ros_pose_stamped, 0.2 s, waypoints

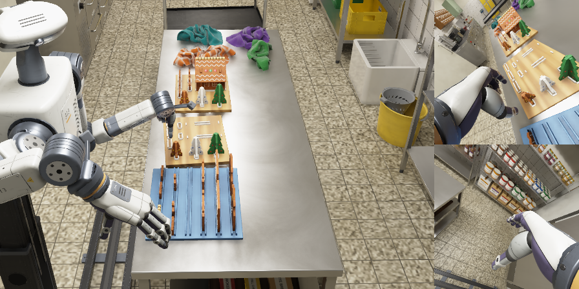R 366 -507 1430, 0 0 -100, 100 0 0, 96, tips 15 -12 123, 21 106 124, 4 106 125, -13 107 122, -28 104 102. L 363 468 1013, 1 8 -100, 2 -100 -8, 44, tips 15 -7 124, 15 -89 125, 6 -43 74, -10 -40 66, -22 -39 59. Base. Camera 511 -1254 2189, 1 81 -59, 100 -1 1
right_pose: {position: {x: 0.3656, y: -0.5071, z: 1.4296}, orientation: {x: -0.707, y: -0.707, z: 0.000, w: 0.000}}
right_gripper: {position: 0.0960}
right_thumb: {thumb_x: 0.0149, thumb_y: -0.0120, thumb_z: 0.1231}
right_index: {index_x: 0.0211, index_y: 0.1057, index_z: 0.1242}
right_middle: {middle_x: 0.0039, middle_y: 0.1063, middle_z: 0.1253}
right_ring: {ring_x: -0.0126, ring_y: 0.1067, ring_z: 0.1216}
right_little: {little_x: -0.0281, little_y: 0.1044, little_z: 0.1022}
left_pose: {position: {x: 0.3629, y: 0.4680, z: 1.0133}, orientation: {x: -0.999, y: -0.010, z: -0.007, w: 0.040}}
left_gripper: {position: 0.0439}
left_thumb: {thumb_x: 0.0151, thumb_y: -0.0069, thumb_z: 0.1245}
left_index: {index_x: 0.0151, index_y: -0.0886, index_z: 0.1253}
left_middle: {middle_x: 0.0057, middle_y: -0.0431, middle_z: 0.0740}
left_ring: {ring_x: -0.0099, ring_y: -0.0400, ring_z: 0.0657}
left_little: {little_x: -0.0216, little_y: -0.0387, little_z: 0.0592}
base: {forward: 0.0000, left: 0.0000, turn_left: 0.000}

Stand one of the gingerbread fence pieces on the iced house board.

right_pose: {position: {x: 0.3653, y: -0.5070, z: 1.4300}, orientation: {x: -0.707, y: -0.707, z: 0.000, w: 0.000}}
left_pose: {position: {x: 0.3628, y: 0.4580, z: 1.0283}, orientation: {x: -0.997, y: 0.066, z: -0.008, w: 0.036}}
left_gripper: {position: 0.0262}
left_thumb: {thumb_x: 0.0151, thumb_y: -0.0206, thumb_z: 0.1245}
left_index: {index_x: 0.0152, index_y: -0.0767, index_z: 0.1253}
left_middle: {middle_x: 0.0057, middle_y: -0.0432, middle_z: 0.0739}
left_ring: {ring_x: -0.0099, ring_y: -0.0399, ring_z: 0.0657}
left_little: {little_x: -0.0211, little_y: -0.0390, little_z: 0.0593}
